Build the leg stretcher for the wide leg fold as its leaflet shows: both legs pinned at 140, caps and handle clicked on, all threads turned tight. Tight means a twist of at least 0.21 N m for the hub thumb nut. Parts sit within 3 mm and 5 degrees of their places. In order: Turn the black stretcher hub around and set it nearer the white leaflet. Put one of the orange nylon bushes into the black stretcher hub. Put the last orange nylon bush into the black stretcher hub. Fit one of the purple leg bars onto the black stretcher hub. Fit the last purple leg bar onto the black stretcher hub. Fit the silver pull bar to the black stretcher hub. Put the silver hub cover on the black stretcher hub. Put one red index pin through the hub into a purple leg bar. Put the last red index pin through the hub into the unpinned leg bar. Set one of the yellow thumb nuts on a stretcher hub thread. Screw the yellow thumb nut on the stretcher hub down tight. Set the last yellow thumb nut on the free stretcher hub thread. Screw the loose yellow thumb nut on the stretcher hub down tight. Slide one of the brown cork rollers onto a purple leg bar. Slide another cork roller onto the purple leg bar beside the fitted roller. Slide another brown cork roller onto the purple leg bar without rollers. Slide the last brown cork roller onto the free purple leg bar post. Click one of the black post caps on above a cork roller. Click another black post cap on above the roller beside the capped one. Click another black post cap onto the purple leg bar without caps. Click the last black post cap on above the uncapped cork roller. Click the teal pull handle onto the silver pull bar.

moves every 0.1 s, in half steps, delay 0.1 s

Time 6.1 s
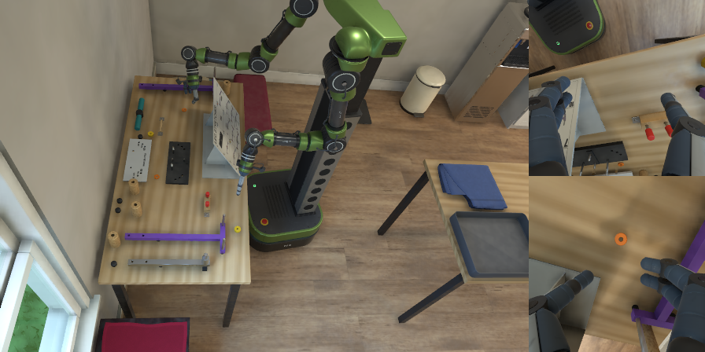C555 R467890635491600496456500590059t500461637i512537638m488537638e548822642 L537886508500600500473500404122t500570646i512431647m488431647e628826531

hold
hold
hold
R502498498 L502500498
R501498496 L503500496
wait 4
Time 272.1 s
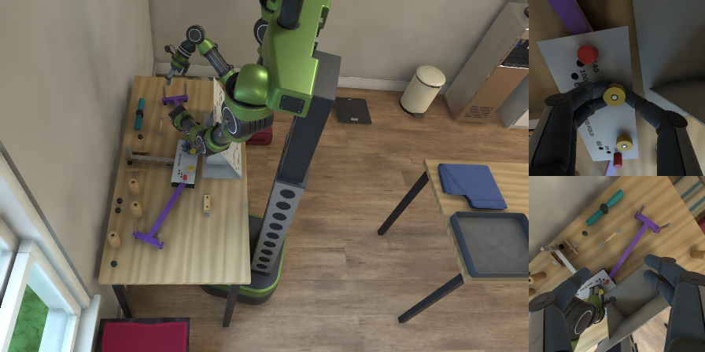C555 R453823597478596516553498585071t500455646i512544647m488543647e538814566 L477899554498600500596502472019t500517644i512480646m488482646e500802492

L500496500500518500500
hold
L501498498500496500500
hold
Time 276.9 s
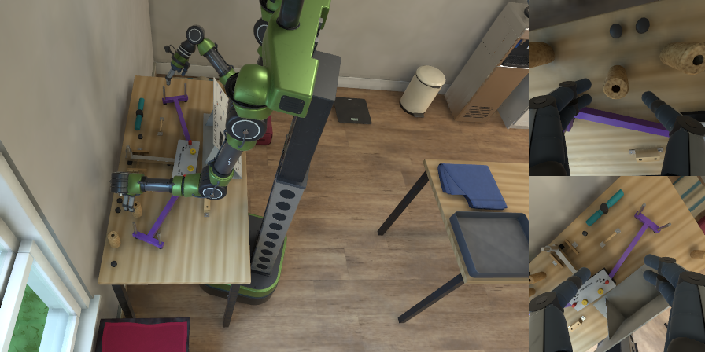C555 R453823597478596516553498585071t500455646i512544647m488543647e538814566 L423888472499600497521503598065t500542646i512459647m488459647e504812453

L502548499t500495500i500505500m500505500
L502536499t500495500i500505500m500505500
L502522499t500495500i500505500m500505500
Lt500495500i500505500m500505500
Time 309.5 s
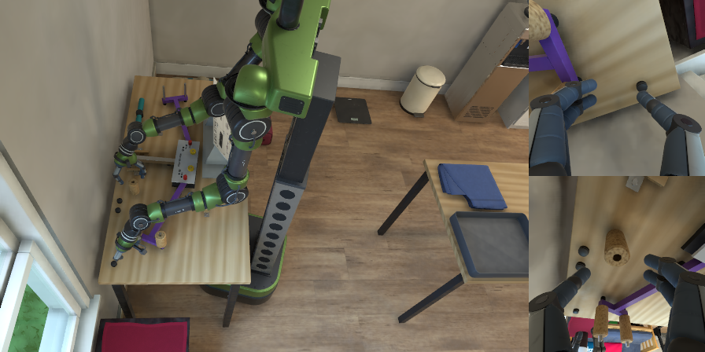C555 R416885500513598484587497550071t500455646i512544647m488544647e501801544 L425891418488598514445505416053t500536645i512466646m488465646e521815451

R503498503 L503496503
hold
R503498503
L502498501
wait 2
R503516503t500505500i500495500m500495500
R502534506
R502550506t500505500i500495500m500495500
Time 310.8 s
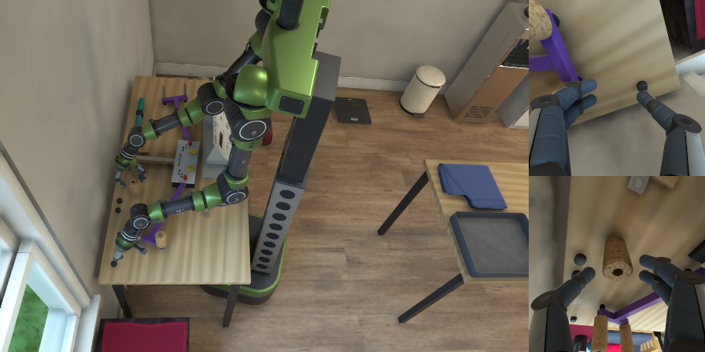C555 R415894501513598484587496550057t500463646i512537647m488537647e495797542 L425891418488598514446505416053t500536645i512466646m488465646e522815451

Rt500505500i500495500m500495500
Rt500505500i500495500m500495500
Rt500505500i500495500m500495500
Rt500505500i500494500m500495500
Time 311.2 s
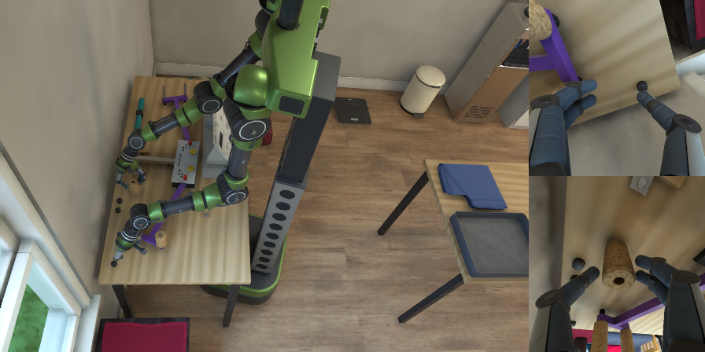C555 R415897501513598484587497550046t500468646i512531647m488531647e493795542 L425891418488598514445505416053t500536645i512466646m488465646e522815451

Rt500506500i500494500m500495500
Rt500506500i500494500m500494500
Rt500501500i500494500m500499500
Rt500507498i500495499m500494499
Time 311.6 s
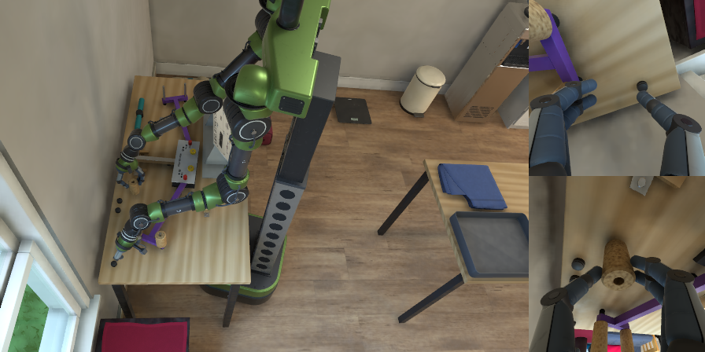C555 R415897501513598484587497550036t500473646i512526647m488527647e493795542 L425891418488598514446505416053t500536645i512466646m488465646e522815451

Rt500520492i500485495m500484495
Rt500532485i500477491m500475491
Rt500534483i500473489m500473489
Rm500472489
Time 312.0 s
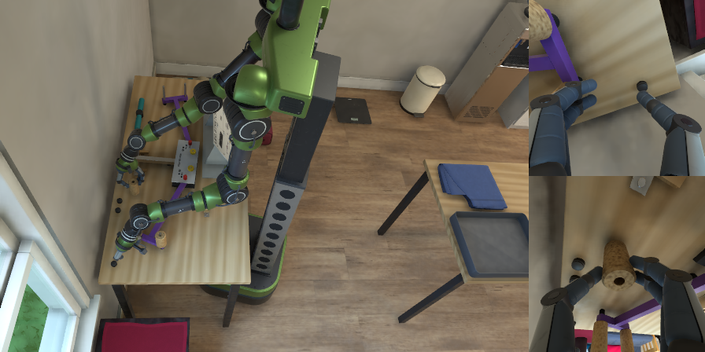C555 R415897501513598484587497550032t500476645i512524647m488526647e493795542 L425891418488598514446505416053t500536645i512466646m488465646e522815451

hold
R503494503t500532485i500472489
R506486505i500472488
R508474512500502500500
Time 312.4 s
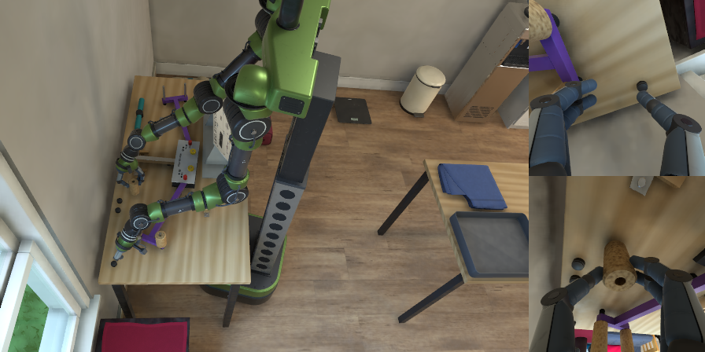C555 R415897501513598484587497550031t500477644i512524647m488526647e493795542 L425891418488598514446505416053t500536645i512466646m488465646e522815451

R513458523500504500500
R522448546500510500500
R534444575500514500500
R548444607499520498500
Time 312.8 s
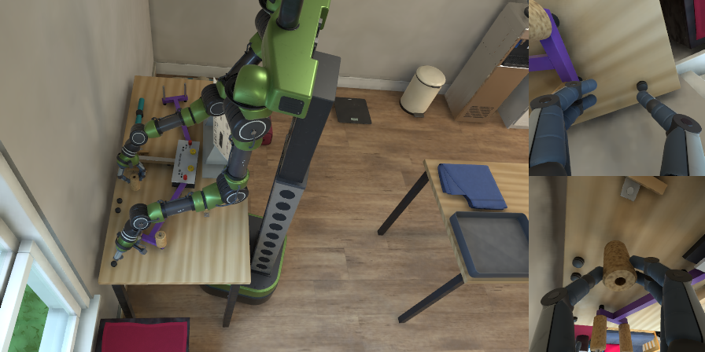C555 R417891505513598483588497547031t500477644i512524647m488526647e500800545 L425891418488598514445505416053t500536645i512466646m488465646e522815451

R557446633499524498500
R564450648499528498500
R566454656502530499500
R565456658502530499500
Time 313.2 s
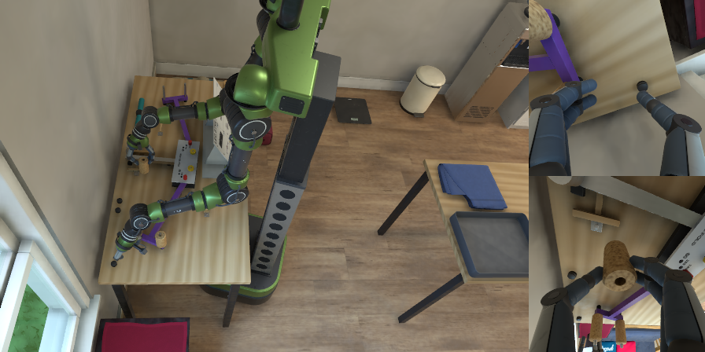C555 R425882525511598481594496535031t500477644i512524647m488526647e517809554 L425891418488598514445505416053t500536645i512466646m488465646e522815451

R559456662501530498500
R552456664501530498500
R544456666499530498500
R534456667502530499500
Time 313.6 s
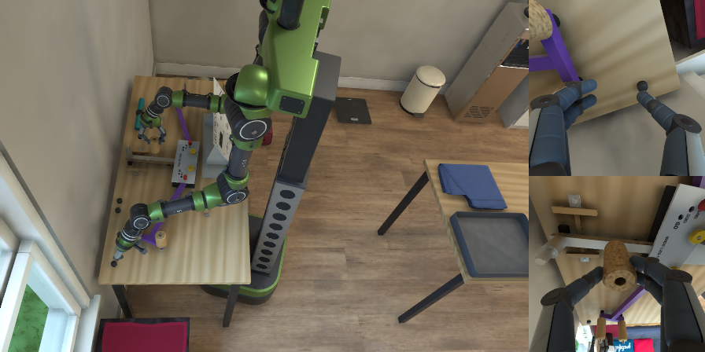C555 R434875550508598480598496519031t500477644i512524647m488526647e532813560 L425891418488598514445505416053t500536645i512466646m488465646e522815451

R524458670502530499500
R514458671502530499500
R504458672501530498500
R493456671501530498500
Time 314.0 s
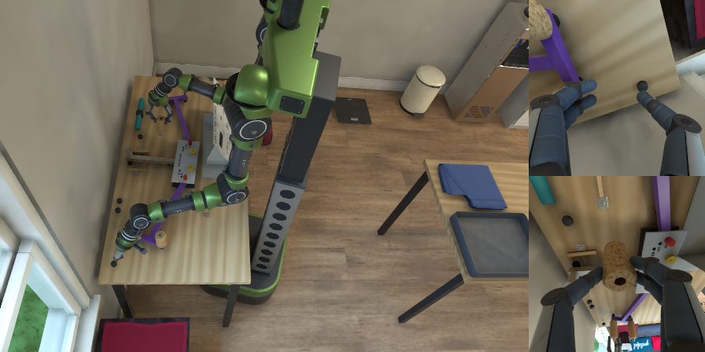C555 R437869576505598479600496503031t500477644i512524647m488526647e536814563 L425891418488598514445505416053t500536645i512466646m488465646e522815451

R485456671501530498500
R479458671502530499500
R474462670502530499500
R474466662500528500500
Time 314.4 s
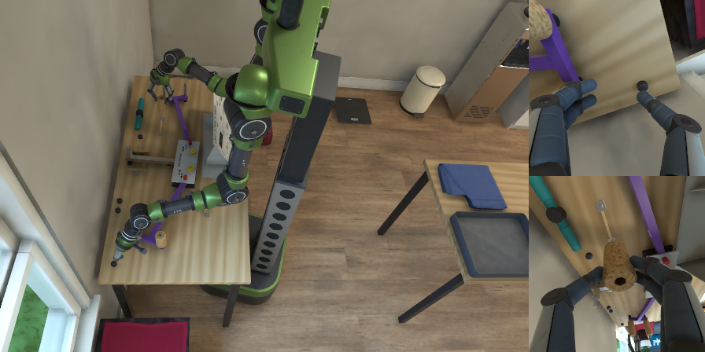C555 R435862603502598478599495486031t500477644i512524647m488526647e528812570 L425891418488598514445505416053t500536645i512466646m488465646e522815451

R476474647500526500500t500531486m500471488
R481484622502520499500
R485498594502516499500
R490506567502512499500
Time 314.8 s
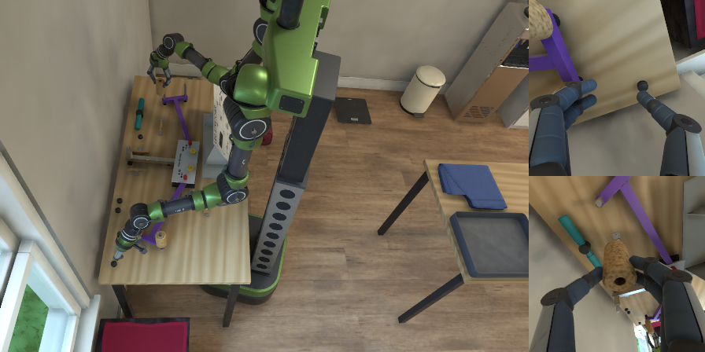C555 R430859626500598478596494473031t500476644i512524647m488526647e518807581 L425891419488598514445505416053t500536645i512466646m488465646e522815451

R494508543
R497504526
hold
hold
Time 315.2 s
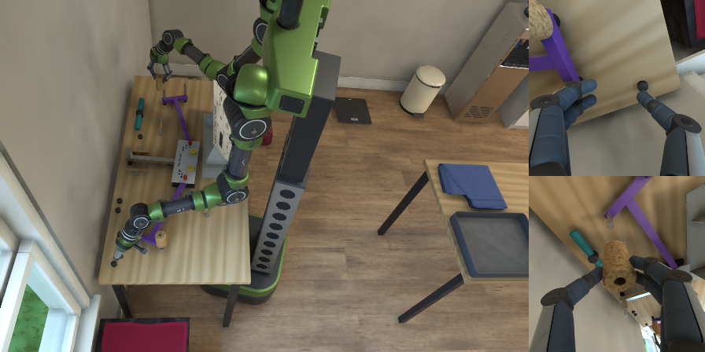C555 R429860633499598478595494469031t500476644i512524647m488525647e514805586 L425891419488598514445505416053t500536645i512466646m488465646e522815451

hold
R502500499
R502500499500502500500
hold
hold
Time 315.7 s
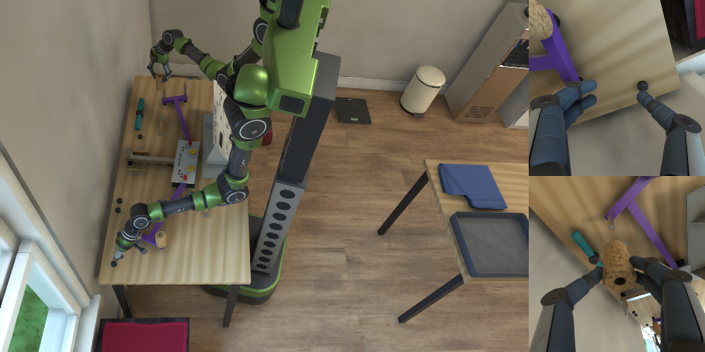C555 R429860634499598478595494469031t500476644i512524647m488525647e514804587 L425891419488598514446505416053t500536645i512466646m488465646e522815451

hold
hold
hold
R501498498
R501498496
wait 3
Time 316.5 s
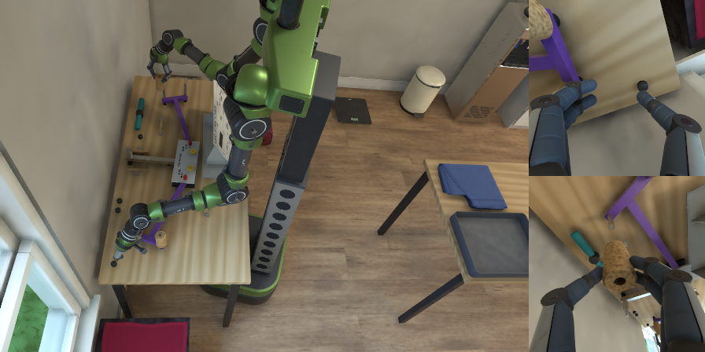C555 R429860633499598478595494468031t500476644i512524647m488525647e514804586 L425891419488598514446505416053t500536645i512466646m488465646e522815451

R507498519502500499500
R513498538506498498500
R517498551508498498500
R516500547
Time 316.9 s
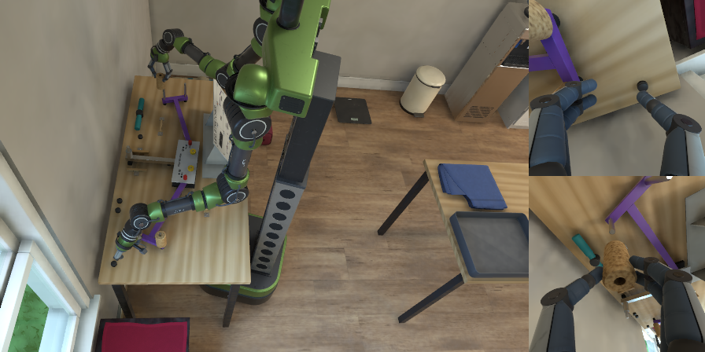C555 R430860637500598480595494468031t500476644i512524647m488525647e514804587 L425891418488598514445505416053t500536645i512466646m488465646e522815451

R510506535504500499500
R506512519
R504516505502500499500t500531487i500471487
R502516499
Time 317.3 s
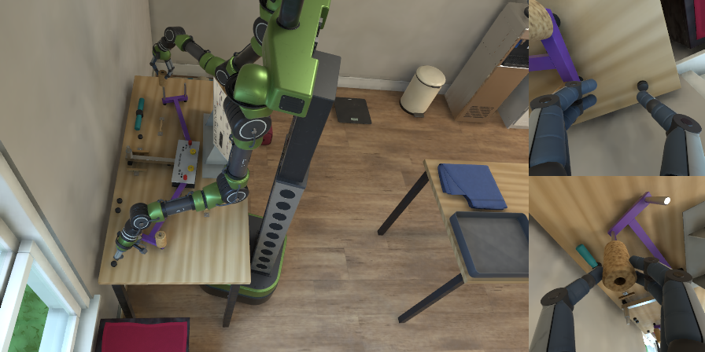C555 R431862642500598482595494468031t500476644i512524647m488525647e513803590 L425891419488598514445505416053t500536645i512466646m488465646e522815451

R503516497
R501518498
R501524498
R502534499
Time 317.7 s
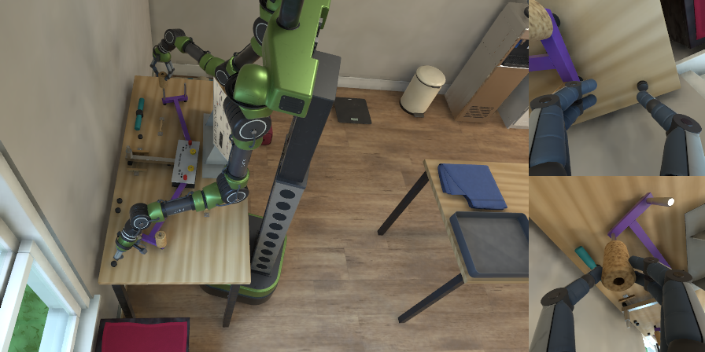C555 R431865642501598482595494469031t500476645i512523646m488525646e513803590 L425891418488598514446505416053t500536645i512466646m488465646e522815451

R502548499
R502562499
R502574499
R502580499
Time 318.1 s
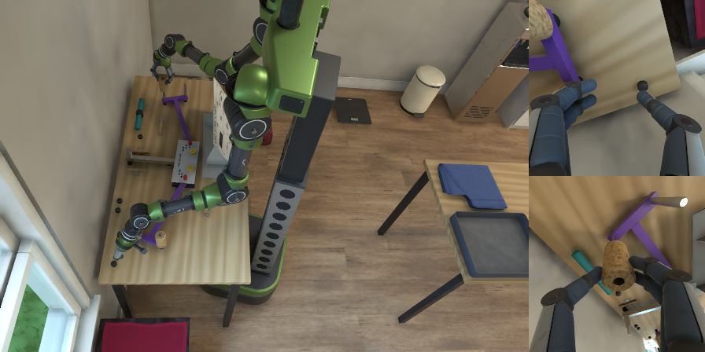C555 R431873642501598482595494469031t500476645i512523646m488525646e512802591 L425891419488598514445505416053t500536645i512466646m488465646e522815451

R502574499
R502562499
R502544499
R502528499
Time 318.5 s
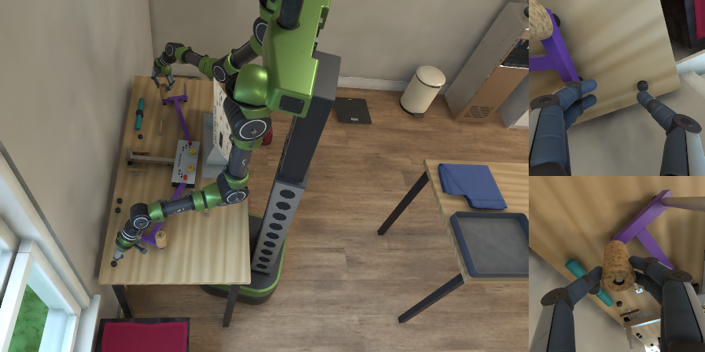C555 R431884642501598482595494469031t500476645i512523646m488525646e510800593 L425891419488598514445505416053t500536645i512466646m488465646e522815451

R502516499
hold
hold
hold
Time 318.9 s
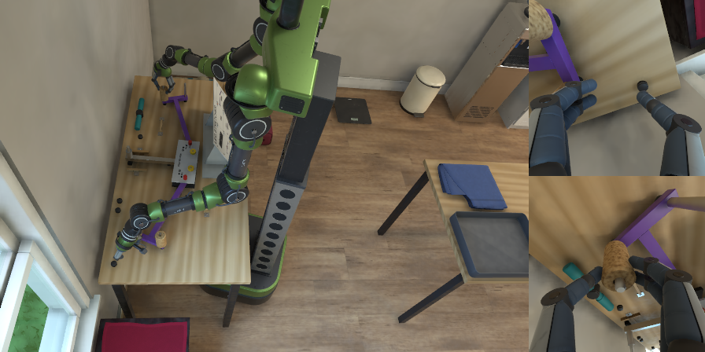C555 R431887642500598482595494469031t500476645i512523646m488525646e508799594 L425891418488598514446505416053t500536645i512466646m488465646e522815451

hold
Rt500517494i500485495m500485495
R502496499t500501500i500499500m500499500
Rt500499500i500501500m500501500
R502494499t500497500i500502500m500502500
R501488498t500497500i500503500m500503500
R501476498t500492500i500508500m500507500
R501458498t500484500i500517500m500516500
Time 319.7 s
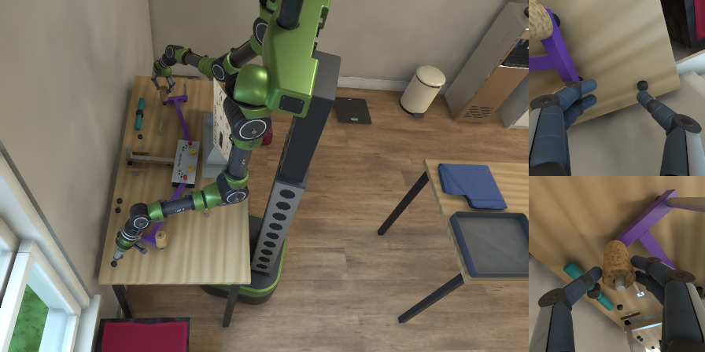C555 R431886642500598482595494469039t500472645i512527647m488529647e509799594 L425891419488598514445505416053t500536645i512466646m488465646e522815451

R505440503t500485500i500516500
R522426519
R543424542502500499500
R575446572506500498500
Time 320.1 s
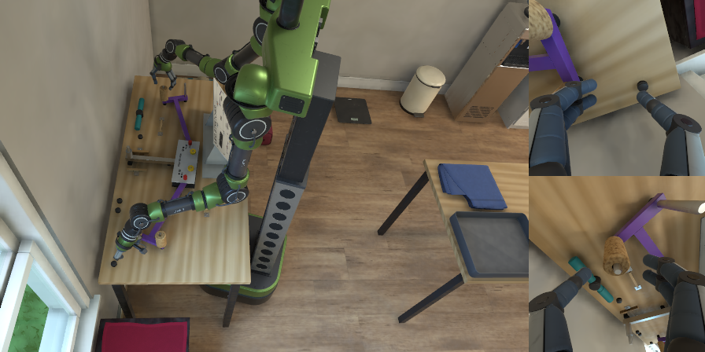C555 R432877644500598483595494469070t500456645i512543647m488543647e511801592 L425891419488598514445505416053t500536645i512466646m488465646e522815451

R600472600508500498500
R621496615508500498500
R632508618508500498500
R643514606510500497500
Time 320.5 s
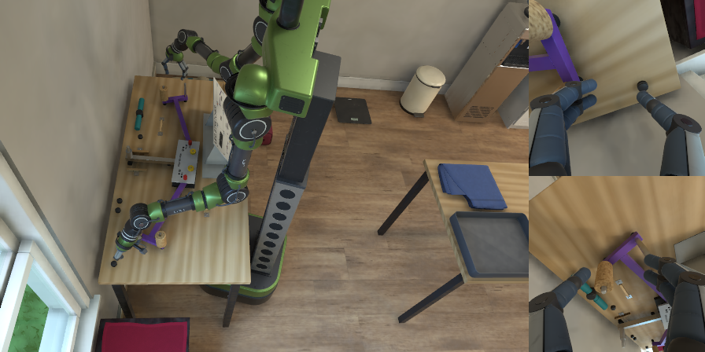C555 R447873659501599486595495468071t500456645i512544647m488544647e517802595 L425891419488598514445505416053t500536645i512466646m488465646e522815451

R653516591510500497500
R663518567510498499500
R672518546510498499500
R677518522510500499500
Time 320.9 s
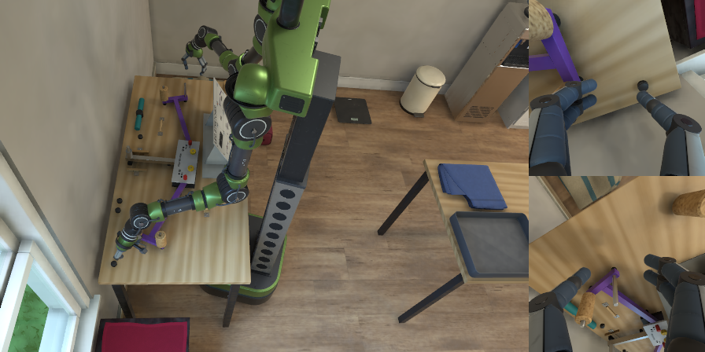C555 R471876674502600491595495469071t500456645i512544647m488544647e526804598 L425891419488598514445505416053t500536645i512466646m488465646e522815451

R678520505510500497500
R663522495510500497500
R643526490
R610528491506500498500
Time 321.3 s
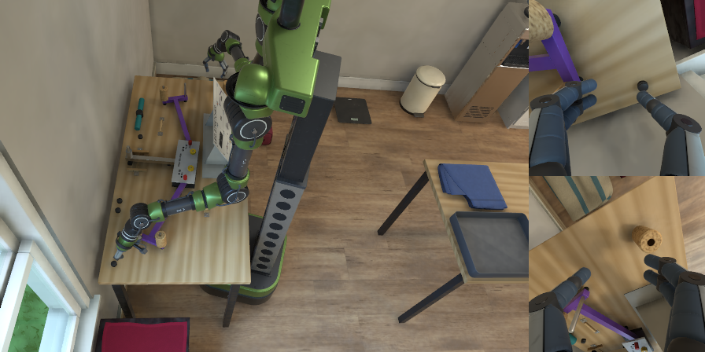C555 R498879676502600496595497468071t500456645i512544647m488544647e537809591 L425891419488598514446505416053t500536645i512466646m488465646e522815451

R579530494
R549528496503500497500
R529522498
R514514498
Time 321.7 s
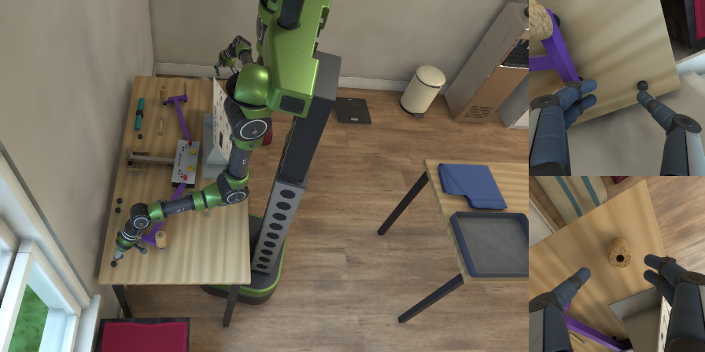C555 R511884675503600498595497469071t500456645i512544647m488544647e542810587 L425891419488598514446505416053t500536645i512466646m488465646e521815451

hold
hold
hold
hold
R501516498501500502500t500505500i500495500m500495500
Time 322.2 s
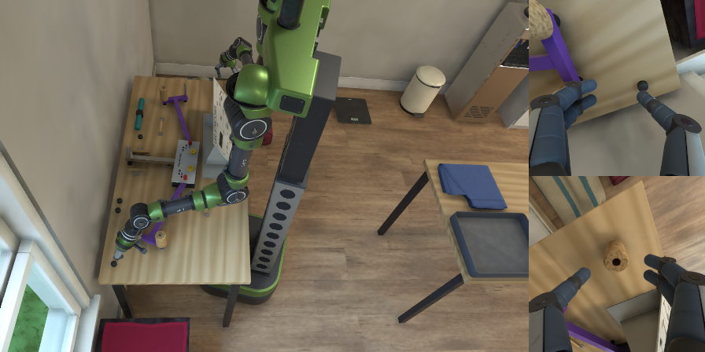C555 R512885675504600499595496468071t500456645i512544647m488544647e542810587 L425891419488598514445505416053t500536645i512466646m488465646e521815451

R502534499
R502550499t500505500i500495500m500495500
R500554500t500505500i500495500m500495500
R500548500t500505500i500495500m500495500
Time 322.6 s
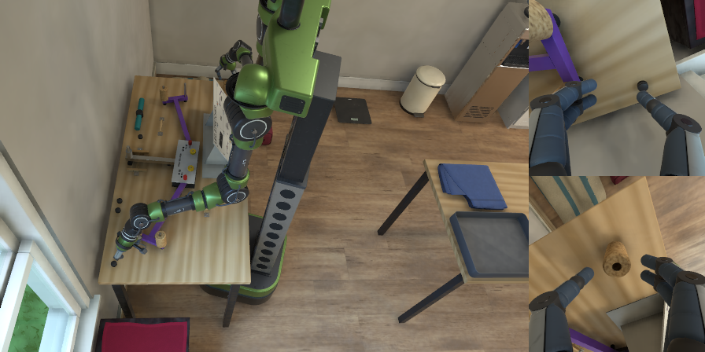C555 R512891675503600499595497469062t500461645i512539647m488539647e542810588 L425891419488598514445505416053t500536645i512466646m488465646e521815451

R501536498t500505500i500495500m500495500
R501520498t500505500i500495500m500495500
Rt500505500i500495500m500495500
Rt500505500i500495500m500495500
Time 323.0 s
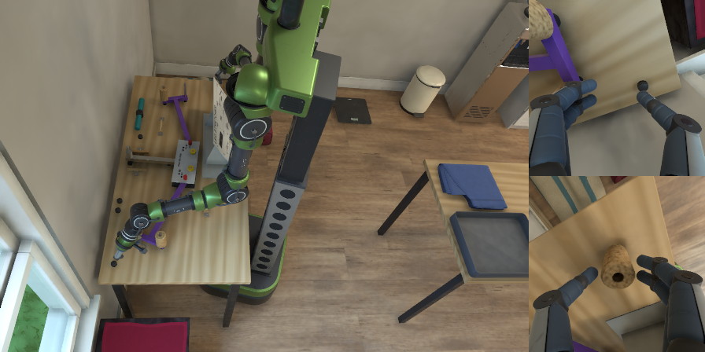C555 R512896675503600499595497468050t500466645i512534647m488534647e542809591 L425891419488598514445505416053t500536645i512466646m488465646e521815451

Rt500505500i500495500m500495500
Rt500505500i500495500m500495500
Rt500505500i500494500m500495500
Rt500504500i500495500m500495500
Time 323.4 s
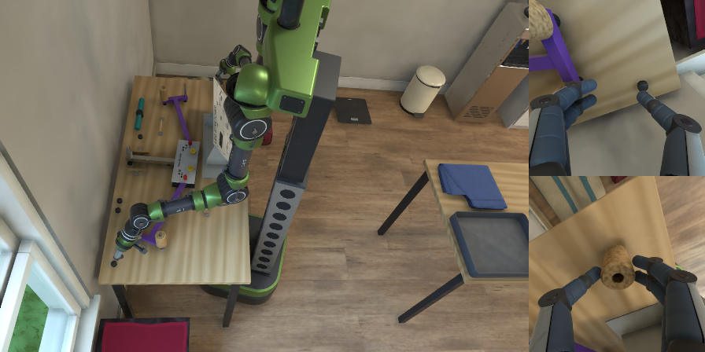C555 R512897675503600499595497468038t500472645i512528647m488528647e542809591 L425891419488598514445505416053t500536645i512466646m488465646e521815451

Rt500499500i500498500m500495500
Rt500505499i500495499m500496499
Rt500519493i500485495m500487495
Rt500532486i500476491m500478492
Rt500534483i500473489m500475490
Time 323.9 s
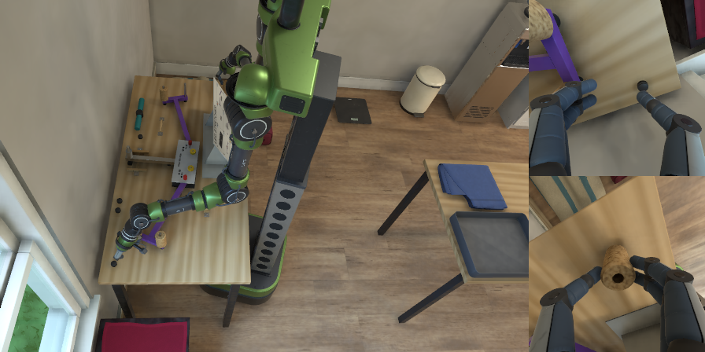C555 R512897675503600499595497468033t500475645i512525646m488524646e542809591 L425891419488598514445505416053t500536645i512466646m488465646e521815451

R502494499t500532484m500474490
R502486499t500531485
R496472495t500531486
R487456489
